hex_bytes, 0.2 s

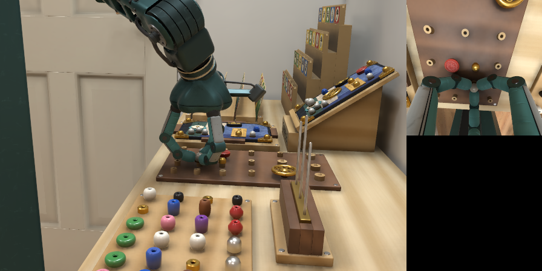R -2 242 691, 0 100 0, -52 0 -86, 12, tips 0 -14 136, 12 7 136, -13 7 136. Base. Camera 248, 0 27 96, 100 -2 0

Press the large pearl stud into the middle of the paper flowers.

800800800800800800FFF800800800800800800800800800800800800
